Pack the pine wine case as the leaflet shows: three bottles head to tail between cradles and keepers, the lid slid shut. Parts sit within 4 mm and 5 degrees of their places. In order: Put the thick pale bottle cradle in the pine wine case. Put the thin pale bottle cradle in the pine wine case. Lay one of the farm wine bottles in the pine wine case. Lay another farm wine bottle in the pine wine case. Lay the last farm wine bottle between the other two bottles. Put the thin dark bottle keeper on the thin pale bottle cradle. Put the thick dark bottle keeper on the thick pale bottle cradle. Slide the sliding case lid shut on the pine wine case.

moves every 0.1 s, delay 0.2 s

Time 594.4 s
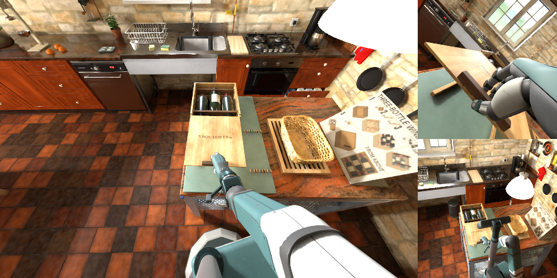C555 R508646320491591540476459588012t523536624i523565625m503560624e535534231 E575555

R501499507
R501500507
R501500506
R501499505
R501498503
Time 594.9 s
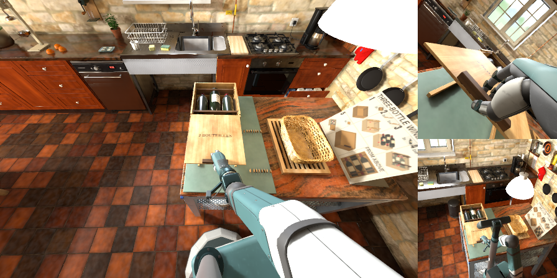C555 R508646323491592539477460589012t523536624i523565625m503560624e534535233 E575555

hold
R501499500
hold
R501500501
R502500506501501500500
R502499513
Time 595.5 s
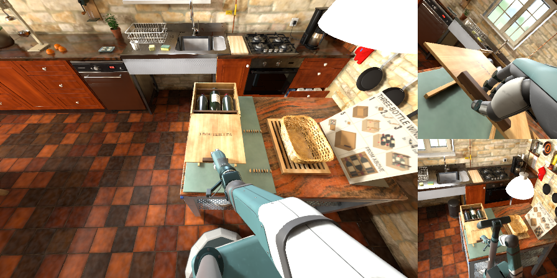C555 R508646324492592539477460589012t523536624i523565625m503560624e534535233 E575555

R503499519500501500500
R503500524500502500500
R503500531500502500500
R503499537499502499500
R502499540499502499500
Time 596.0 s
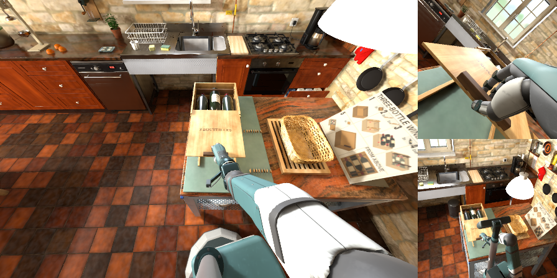C555 R509646336493592538479461590012t522535624i523565625m503561624e534538240 E575555

R502499540499502500500
R503498540500502500500
R503498540500502499500
R502499540
R502499541500502500500
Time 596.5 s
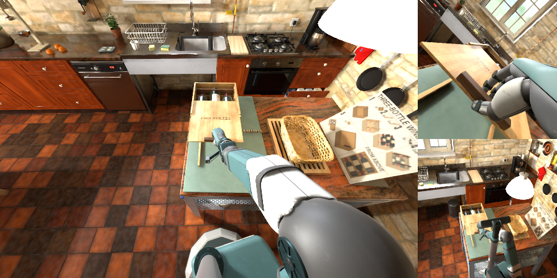C555 R509646358495593535482465592012t522535624i523564625m503561624e533546252 E575555

R503499540
R503499538
R502499536501501500500
R503500535501501500500
R503500533
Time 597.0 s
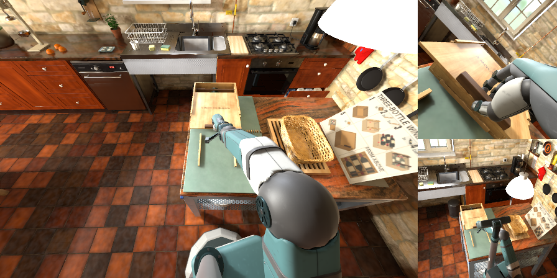C555 R509646380496594534483466593013t521535624i523564625m503561624e532557264 E575555

R503499531501501500500
R502500526
R502500519502501500500
R502499510
hold
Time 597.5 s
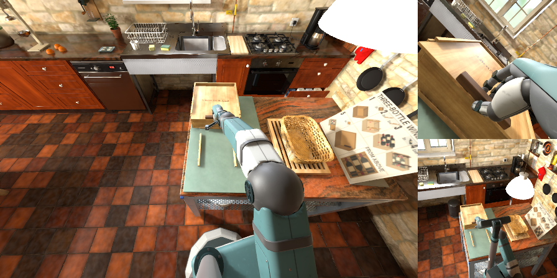C555 R510646395496594534485466593013t521535624i523564625m503561624e532568272 E575555

hold
hold
R502500503
R502499506
R502500507
R501500507
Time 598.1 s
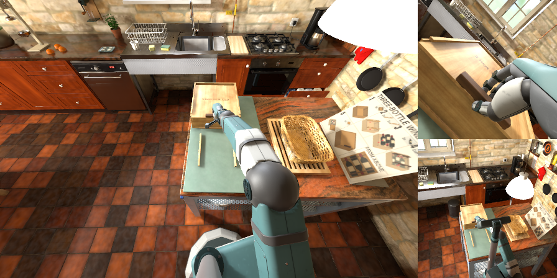C555 R510646397496594535485465593013t521535624i523564625m503561624e532570274 E575555

hold
hold
hold
R502500500500500500500t498519493i499489496m501490495
Rt499506498i500496499m500496498
Rt500499500i500501500m500501500
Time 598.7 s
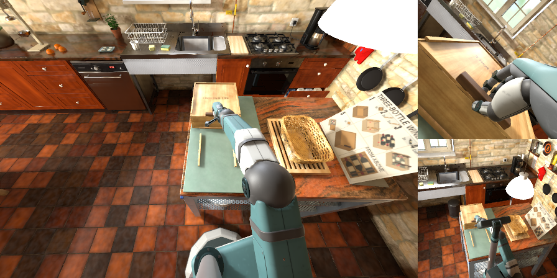C555 R510646399496594534485466593013t521535624i523564625m503561624e532572275 E575555

Rt500497500i500503500m500503500
Rt500495500i500505500m500505500
Rt496489500i499508500m501509500
Rt495490500i499506500m501506501
Rt495494500i499501500
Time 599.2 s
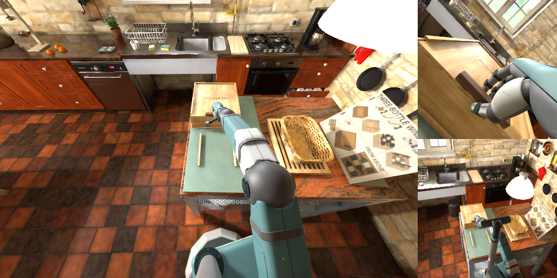C555 R510646399496594535485465593024t521529624i523570625m503567624e532572275 E575555

Ri499498500
hold
hold
R500493500t499501500
R500486498
R500480490501500501500
